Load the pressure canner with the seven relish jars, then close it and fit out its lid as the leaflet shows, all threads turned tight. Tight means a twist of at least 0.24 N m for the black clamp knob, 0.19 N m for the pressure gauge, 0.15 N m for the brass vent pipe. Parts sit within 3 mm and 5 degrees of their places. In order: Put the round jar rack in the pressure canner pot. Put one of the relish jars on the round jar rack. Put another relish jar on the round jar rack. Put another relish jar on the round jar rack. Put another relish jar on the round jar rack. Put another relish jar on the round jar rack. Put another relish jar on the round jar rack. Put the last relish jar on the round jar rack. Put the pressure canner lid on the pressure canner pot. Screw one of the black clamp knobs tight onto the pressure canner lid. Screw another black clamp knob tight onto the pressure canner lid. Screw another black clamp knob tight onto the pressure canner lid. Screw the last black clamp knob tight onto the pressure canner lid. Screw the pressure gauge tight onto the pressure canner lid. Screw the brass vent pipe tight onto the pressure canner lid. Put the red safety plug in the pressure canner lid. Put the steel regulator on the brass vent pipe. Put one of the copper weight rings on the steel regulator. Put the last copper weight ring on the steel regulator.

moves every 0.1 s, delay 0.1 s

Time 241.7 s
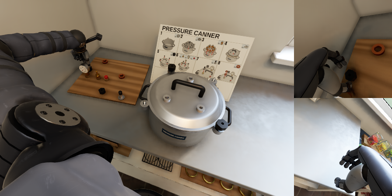C550 R631613265500600500543500590034t516522624i521571625m504572625r487572621l472574609e604609178 L415622421500600500556500417043t515482624i524424625m506424625r490460566l478461560e403549328 E541550

L500518501
L500511500
hold
hold
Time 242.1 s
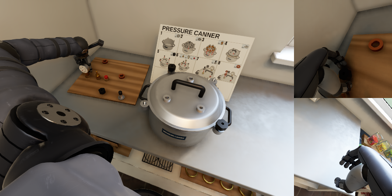C550 R631613265500600500543500590034t516522624i521571625m504572625r487572621l472574609e604608178 L415630422500600500556500417043t515482624i524424625m506424625r490460566l478461560e404552329 E541550

Lt500496500i500504500m500504500
Lt500495500m500505500
Li500504500m500505500
Lt500496500i500504500m500505500
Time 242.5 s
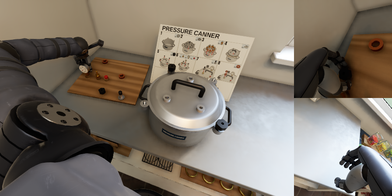C550 R631613265500600500543500590034t516522624i521571625m504572625r487572621l472574609e604609178 L415630422500600500556500417034t515478624i524428625m506429625r490460566l478461560e404552329 E541550

Li500504500m500505500
Lt500497500i500504500m500505500
Lt500502500i500504500m500499500
Li500504500m500499500
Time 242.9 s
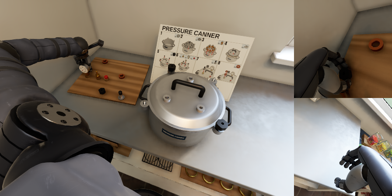C550 R631613265500600500543500590034t516522624i521571625m504572625r487572621l472574609e604609178 L415630422500600500556500417030t515477624i524433625m506432626r490460566l478461560e404551329 E541550

Li500504500
Lt500496500i499500500m500503500
Lt501490499i499501500m500505499r500499498l501500498
Li499501499r500500497
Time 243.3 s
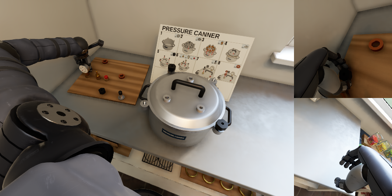C550 R631613265500600500543500590034t516522624i521571625m504572625r487572621l472574609e604609178 L415630422500600500556500417029t515478624i524434625m506433626r490460566l478461559e404551329 E541550

L500499500i500504499r500500497l501500497
L501490500t500491498i500505498m500505498r500500497
L504480499500501500500t500489498i499506499m500506498r500500497l500500498
L516471497500504500500r500500497l500500498
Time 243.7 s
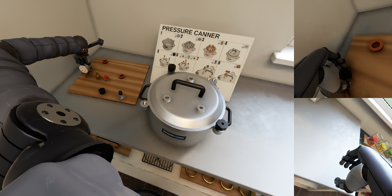C550 R631613265501600500543500590034t516522624i521571625m504572625r487572621l472574609e604608178 L415627421500600500556500417027t515476624i524434625m507433625r490460562l479461556e404551329 E541550

L532468494500508500500t501487497i499507499m499507498r500500497l500499498
L547472491500512500500l500499498
L557476489500515500500r500499497l500499498
L562479489500516500500t501486497i499507498m500508498l500499498
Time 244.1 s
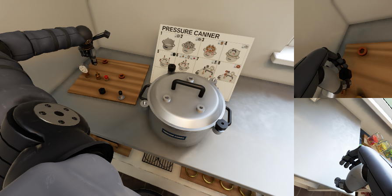C550 R631613265501600500543500590034t516522624i521571625m504572625r487572621l472574609e604609178 L434614418500600500541500409026t515476624i524435626m506434625r491460558l479459553e403548328 E541550

L562480489500516500500t501485496i499508497m500508497l500499498
L562480489499515500500t501483495i499509497m500509496r499499499
L562479488499515499500
L562479488500516499500i499508498m500508497r499498499
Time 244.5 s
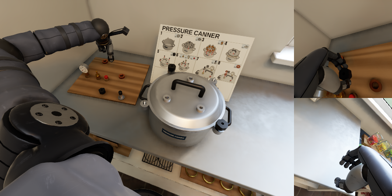C550 R631613265501600500543500590034t516522624i521571625m504572625r487572621l472574609e604608178 L457606414500600500523500403026t515476624i524435625m506434625r490459557l478458551e405551331 E541550

L561480489500516500500e522516518
L561480489500516500500
L562479488500516500500
L562481485500516500500
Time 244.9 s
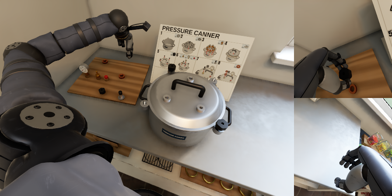C550 R631613265501600500543500590034t516522624i521571625m504572625r487572621l472574609e604608178 L486596409500600500496500400026t515476624i524435625m506434625r490457556l478458551e418560340 E541550

L561482483500516499500
L560482480500516499500
L559483477500516500500
L559485473500516500500e538503514
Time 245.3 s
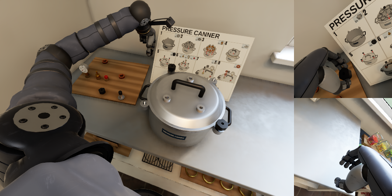C550 R631613265501600500543500590034t516522624i521571625m504572625r487572621l472574609e604608178 L512589401500600500473500404026t515476624i524435625m506434625r490457556l478458551e434565348 E541550

L558486471500516500500
L556487468500517500500
L554489465499517499500
L553491462499516499500
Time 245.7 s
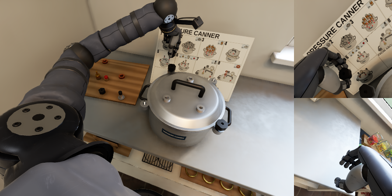C550 R631613265501600500543500590034t516522624i521571625m504572625r487572621l472574609e604609178 L533584389500600500453500412026t515476624i524435625m506434625r490457556l478458551e446566352 E541550

L552492460500516500500
L551492460500516500500e542498502
L550492461500515500500e542496500
L545492464500514499500e537494499
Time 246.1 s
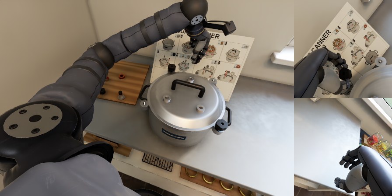C550 R631614265501600500543500590034t516522624i521571625m504572625r487572621l472574609e604609178 L558580371499600500432500427026t515476624i524435625m506434625r490457556l478458551e468566353 E541550

L538494470500512499500e533497497
L526498479500508500500e524498497
L516501487500505500500e515501497
L507501494e505500499
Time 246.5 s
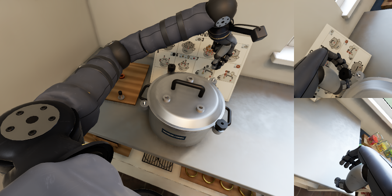C550 R631613265500600500543500590034t516522624i521571625m504572625r487572621l472574609e603609178 L571579361499600500423500437026t515476624i524435625m506434625r490457556l478458551e479565352 E541550

L502501498499501499500e500500500
Le499501500
hold
hold
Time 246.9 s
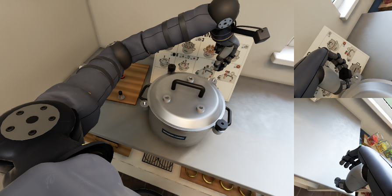C550 R631613265501600500543500590034t516522624i521571625m504572625r487572621l472574609e604609178 L571579361500600499422500437026t515476624i524435625m506434625r490457556l478458551e479565352 E541550

hold
L500506500
L500514499
L500520499501500500500
L501521499
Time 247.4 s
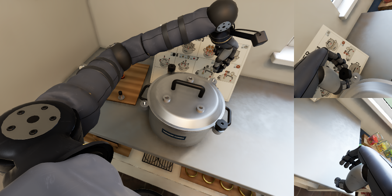C550 R631614265500600500543500590034t516522624i521571625m504572625r487572621l472574609e604609178 L571583360500600499422500437026t515476624i524435625m506434625r490457556l478458551e478568352 E541550

L501518499
L500513500
L499509500
L500508500
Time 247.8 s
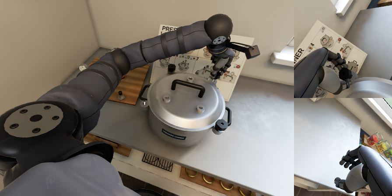C550 R631614265500600500543500590034t516522624i521571625m504572625r487572621l472574609e604609178 L572590360500600500422500437026t515476624i524435625m506434625r490457556l478458551e477571351 E541550

L500505500500503500500
L500502500500506500500
L499500500500513500500
L499500500500522500500
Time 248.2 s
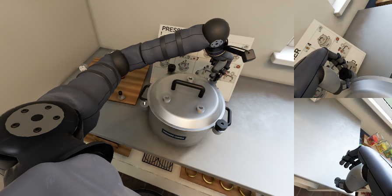C550 R631614265500600500543500590034t516522624i521571625m504572625r487572621l472574609e604609178 L572592360500600500419500441026t515476624i524435625m506434625r490457556l478458551e476572351 E541550

L500500500500532500500
L500500500500539500500
L499500500499543500500
L500500500500543500500
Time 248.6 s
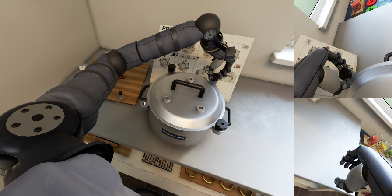C550 R631613265501600500543500590034t516522624i521571625m504572625r487572621l472574609e604609178 L572592360500600500401500487026t515475624i524435625m506434625r490457556l478458551e474571352 E541550

L500500500500535499500
L500500500500526499500
L500500501500514500500
hold
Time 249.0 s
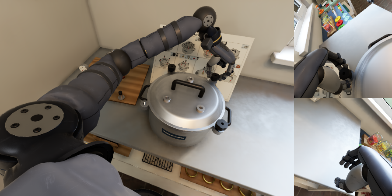C550 R631614265501600500543500590034t516522624i521571625m504572625r487572621l472574609e604609178 L572592360501600500406501533026t516476624i524435625m506434625r490457556l478458551e479571351 E541550

hold
L508500498500495500500t499487497i499507498m500506498
L516501498500489500500t500496499i500502499m500502499
L515500509501486500500t500499500i500498501m500498501
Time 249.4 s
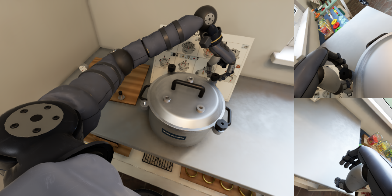C550 R631613265501600500543500590034t516522624i521571625m504572625r487572621l472574609e604609178 L573592360500600499405500532026t516478624i524436625m506436625r490457556l478458551e480571351 E541550

L508501519501486500500t500497499i500494501m500494501
L492502516500487500500t499496500i500494501m500494501
L477501503500487500500t500499500i500495500m500495500
L476499481500486500500t500499500i500495500m500496500r500501502l500501503e469503504
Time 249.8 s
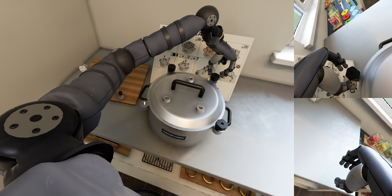C550 R630614265500600500543500590034t516522624i521571625m504572625r487572621l472574609e603609178 L573592365500600500401500513032t516480624i524433626m506432625r490457556l478458551e478570351 E541550

L490499464500486500500t499499500m500497500r500502506
L512500468500487500500
L525501485500487501500i500505499m501506499r500501504l500500502
L521499509500486500500i500501500
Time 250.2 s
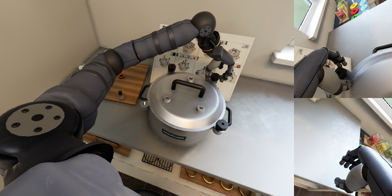C550 R631613265501600500543500590034t516522624i521571625m504572625r487572621l472574609e604608178 L572592355500600500400500490037t515479624i524427626m506426626r490459561l478459554e475571352 E541550

L508500525500486500500r500500502l500500502
L495501530500487500500r500500502
L486501529500487500500t492495499r500500502l501500502
L478501516501486499500
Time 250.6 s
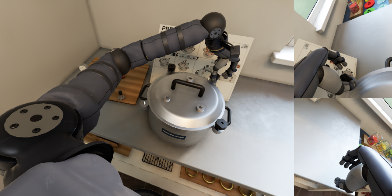C550 R631613265501600500543499590034t516522624i521571625m504572625r487572621l472574609e604609179 L574592363499600500404499471045t523488625i524428626m506428625r490459564l478459556e476570353 E541550

L477501495500487500500t492489499
L491501473500487500500t499498500r500500501l500501501
L511499464500487500500
L526500476500487501500t502502500i500506499
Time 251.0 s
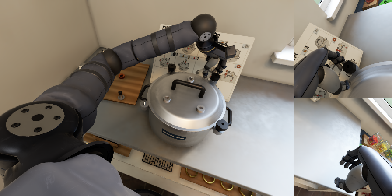C550 R631613264501600500543500590034t516522624i521571625m504572625r487572621l472574609e604608178 L569592359501600500413501451038t513477624i524421626m506426626r490460565l478460558e473572351 E541550

L528500498500488501500i500505499l501500501
L514500517500491500500t501501500i500501500l501500501
L496500525500494500500
L483500525l500501501
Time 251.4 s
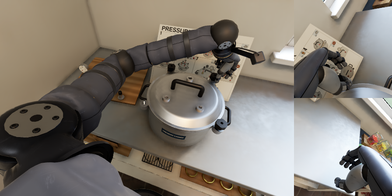C550 R630613265500600500543500590034t516522624i521571625m504572625r487572621l472574609e603609178 L576592360500600500421500439038t518481625i524428625m506428625r490460566l479460559e480571351 E541550

L477500522t493496500e478496505
L475501509
L480501489t492489499
L499501472t498497500
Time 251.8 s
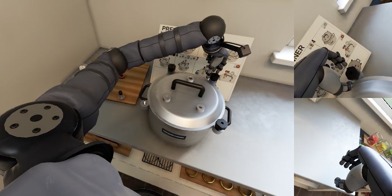C550 R631613264501600500543500590034t516522624i521571625m504572625r487572621l472574609e604609178 L568592364500600500422500437036t515479625i524428626m506428625r490460566l478461560e472571352 E541550

L518499467t501500500
L530500479i500506499
L528500499i500506499
L512499517i500501500
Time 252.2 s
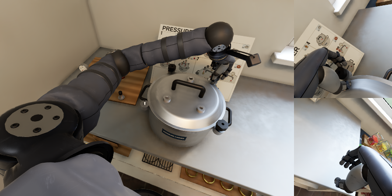C550 R631613265500600500543500590034t516522624i521571625m504572625r487572621l472574609e604608178 L574592356500600500422500437037t515478625i524427626m506425626r490460566l478461560e479571351 E541550

L494500524r500500501
L482500525i500499500
L477501522t492498499
L474501509t489493499
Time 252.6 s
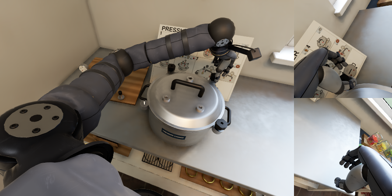C550 R631613265500600500543499590034t516522624i521571625m504572625r487572621l472574609e604609179 L573592364500600500422500437044t525487625i524428625m506428625r490460566l478461560e476571352 E541550

L479502490t491489498
L499501472t498497500e500500500
L519499466t501500500
L530499479
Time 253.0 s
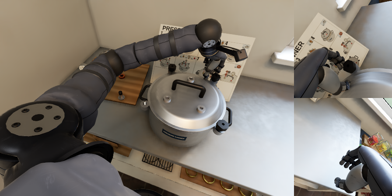C550 R631613264501600500543500590034t516522624i521571625m504572625r487572621l472574609e604608177 L569592359501600500423501437039t513477624i524421626m506426626r490460566l478461560e476571351 E541550

L528500499i500506499
L512499518i500501500
L495500525
L483500524
